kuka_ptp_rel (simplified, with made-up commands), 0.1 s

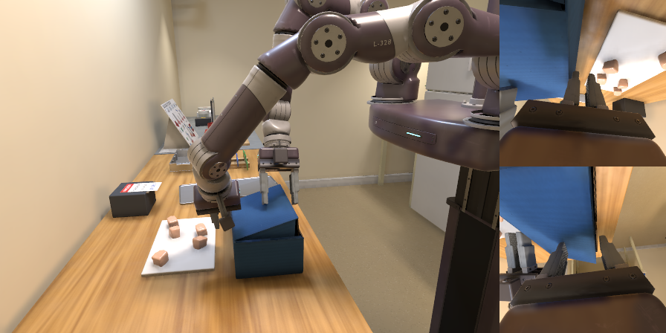R joints -12 43 22 104 -92 -29 16, 421 -3 129, 5 50 -86, -100 1 -5, 60. L joints -8 74 9 57 -135 -49 66, 560 -3 85, -6 -53 -84, 100 0 -7, 16. Torso joints 866. Base. Camera 547 673 423, -8 -95 -29, -99 9 -4

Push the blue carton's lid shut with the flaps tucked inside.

R: PTP_REL {A1 -0.21, A2 1.02, A3 0.88, A4 -1.15, A5 1.50, A6 0.10, A7 -1.49}
R: GRIP(60.2)
